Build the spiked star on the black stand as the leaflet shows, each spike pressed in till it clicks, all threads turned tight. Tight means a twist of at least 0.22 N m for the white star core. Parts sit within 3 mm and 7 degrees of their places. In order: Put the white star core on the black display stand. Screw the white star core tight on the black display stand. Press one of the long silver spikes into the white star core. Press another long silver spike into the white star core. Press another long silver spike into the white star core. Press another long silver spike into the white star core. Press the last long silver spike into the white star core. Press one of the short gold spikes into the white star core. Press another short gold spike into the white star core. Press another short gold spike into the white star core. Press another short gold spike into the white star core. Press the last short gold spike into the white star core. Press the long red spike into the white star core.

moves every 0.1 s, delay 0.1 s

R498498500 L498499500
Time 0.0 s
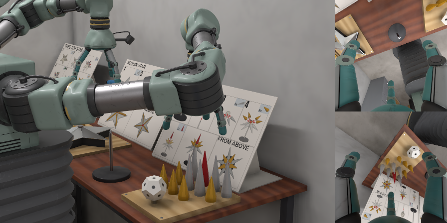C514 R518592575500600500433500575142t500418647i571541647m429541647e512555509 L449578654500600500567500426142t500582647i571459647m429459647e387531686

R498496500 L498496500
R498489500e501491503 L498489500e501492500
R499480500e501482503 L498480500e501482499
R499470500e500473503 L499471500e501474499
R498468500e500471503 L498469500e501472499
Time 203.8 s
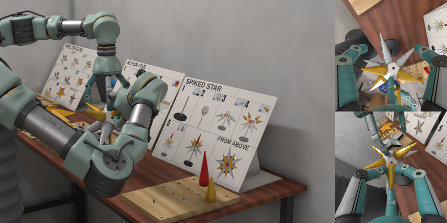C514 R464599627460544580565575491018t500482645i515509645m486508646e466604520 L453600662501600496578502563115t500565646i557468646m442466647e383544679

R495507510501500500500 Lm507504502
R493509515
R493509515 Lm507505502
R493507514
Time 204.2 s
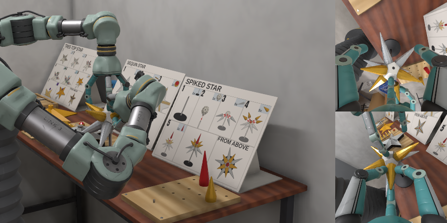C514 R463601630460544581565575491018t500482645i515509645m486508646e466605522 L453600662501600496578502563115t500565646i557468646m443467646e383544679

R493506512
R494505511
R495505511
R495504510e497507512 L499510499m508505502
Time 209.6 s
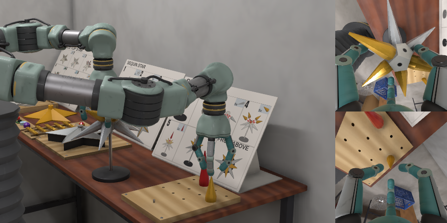C514 R529627588500600500574500433040t500472647i524514646m476513646e482569535 L452607642500600500572500570114t500565646i557468646m444468646e388549674

hold
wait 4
R497498500
hold
hold
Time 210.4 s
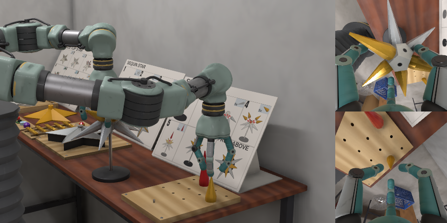C514 R529627589500600500574500433040t500472647i524514646m476513646e482569535 L452607642500600500572500570114t500565646i557468646m444468646e388549674

R498498500
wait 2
R498510500501500500500 Lt500494500i495502500m505503500
R498523500e497517506 L499499500
R498536500e495525508 Li495503500m505503500
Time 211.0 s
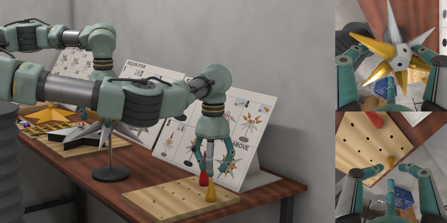C514 R529628589500600500574500433040t500472647i524514646m476513646e482569535 L452607642500600500572500570108t500561647i554469646m446469646e388549674

R498539500 Lt500503500i495503500m505503500
R498533499 Li495503500m505503500
R498524499 Li495503500m505503500
R498512500 Li495503500m505503500
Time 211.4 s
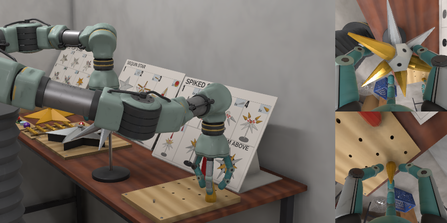C514 R528641589500600500574500433040t500472647i524514646m476513646e481577536 L452607642500600500572500570100t500563647i548472646m452473646e388549674

Li495503500m505503500
R498500500 Li496503500m505503500
Li496503500m505503500
Li496503500m504502500
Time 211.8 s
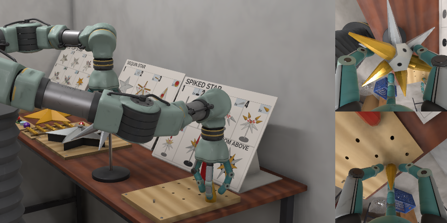C514 R528643589500600500574500433040t500472647i524514646m476513646e480579536 L452607642500600500572500570092t500564646i543475646m458476646e388549674

Li495502500m504502500
Li496502500m504502500
Rt500503500i499499500m502500500 Li496502500m504502500
Rt500505500i496498500m504498500 Li496502500m504502500
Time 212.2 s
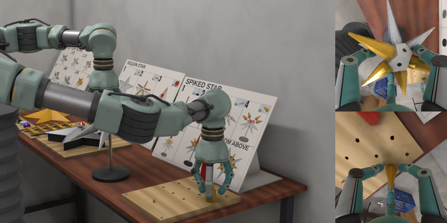C514 R528644589500600500574500433040t500472647i524514646m476513646e480579536 L452607642500600500572500570084t500564646i538478646m463478646e388549674

Rt500505500 Li496502500m504502500
Rt500505500i496498500m504498500 Li496502500m504502500
Rt500505500i496498500m504498500 Li496503500m504502500
Rt500505500i496498500m504498500 Li496503500m504503500
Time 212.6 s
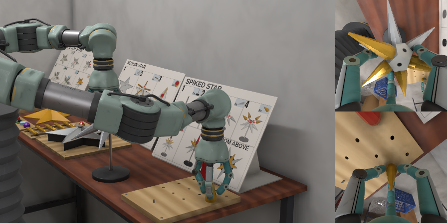C514 R528644589500600500574500433029t500479647i520512646m480511646e480579536 L452607642500600500572500570078t500564646i534480647m467481646e388549674

Rt500505500i496498500m504498500 Li496503500m504503500
Rt500501500i496498500m499500500 Li496502500m504502500
Rt500501500i500499500m500499500 Li496502500m504502500
Rt500510495i489493494m512492494 Li496502500m504502500
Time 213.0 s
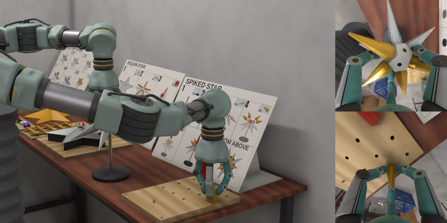C514 R528643589500600500574500433024t500482647i517510647m482511647e480579536 L452607642500600500572500570070t500564646i529484647m472484646e388549674

Rt500520489i478487486m524486485 Li496502500m504502500
Rt500522488i476486484m526485483 Li496502500m501501500
Lt500488500i493504497m507504497
Rt500520489 Li493504497
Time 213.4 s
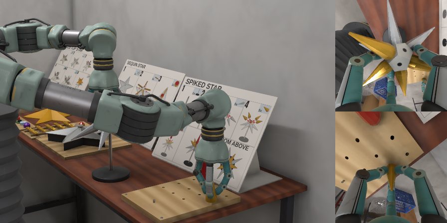C514 R528644589500600500574500433019t500484646i515509645m484510646e480579536 L452607642500600500572500570066t500563647i527485647m474485646e388549674

Rm524484484 Lt500489500i493504498m507504498
R498494500 Lt500490500i493505498m508505498
R498487500 Lt500490500i491506497m509506497
R499469499 Lt500489500i490506497m510507497
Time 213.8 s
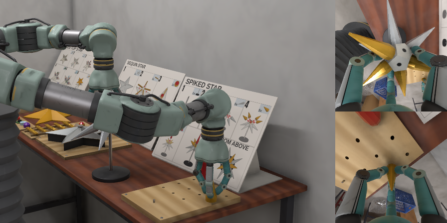C514 R528643589500600500574500433019t500484646i515509645m484510646e480579536 L452606642500600500572500570061t500558646i525485646m476485646e388549674

R499450500 Lt500488500i489507496m511508496
R499432500 Lt500487499i488507495m512508495
R498425500 Lt500486500i487508495m513509495
R498429499 L498498499t500485499i486508494m514509494
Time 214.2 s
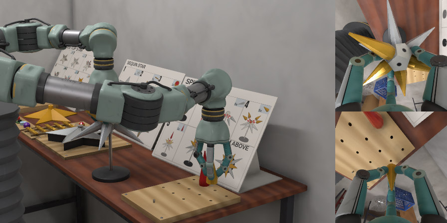C514 R529627589500600501574500433019t500484646i515509645m484510646e482571535 L452606642500600500572500570060t500558646i524486646m476485646e388549674

R497441499t500521488i475486483m526483482 L498495499500501499500t500484499i485509494m515510493
R498461499t500522487i474486481m527482480 L497494500500510499500t500483499i484510493m516511492
R498479500i474486482 L496494502500522499500
L495494504501536499500t500481499i484511493m518512492
